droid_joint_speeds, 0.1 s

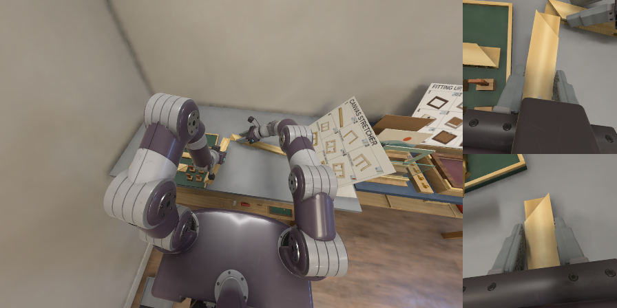R joints -8 65 20 51 -110 -50 -122, 608 48 25, 15 75 -65, 98 -20 0, 40. L joints -8 7 49 119 0 -40 -1, 446 134 87, 70 -10 -70, -15 -99 -1, 40. Torso joints 731. Base. Camera 13 11 735, 55 8 -83, 15 -99 0

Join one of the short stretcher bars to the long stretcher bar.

[0.00, -0.02, 0.01, 0.01, 0.01, 0.00, -0.01, 0.69, -0.05, 0.59, 0.10, -0.58, 0.07, -0.12, -0.02, 1.00, 0.000, 0.000, 0.000, 0.00]
